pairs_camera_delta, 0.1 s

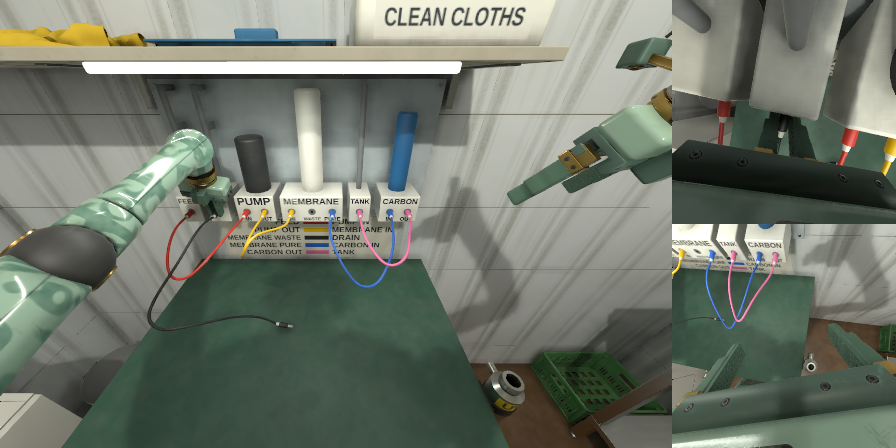R 306 -51 322, -20 42 89, 94 -18 29, 110. L -345 -37 645, -15 60 79, 99 14 8, 13. Base. Head 0 33. Camera 619, 0 -84 -54

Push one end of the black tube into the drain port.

R: position x=+0 y=-1 z=+3 rotation rx=-0.1 ry=+0.0 rz=+0.0 | L: position x=+0 y=+3 z=+0 rotation rx=+0.0 ry=+0.4 rz=+0.3 grip=-13 | base forward=+0 left=+0 turn_left=+0.0
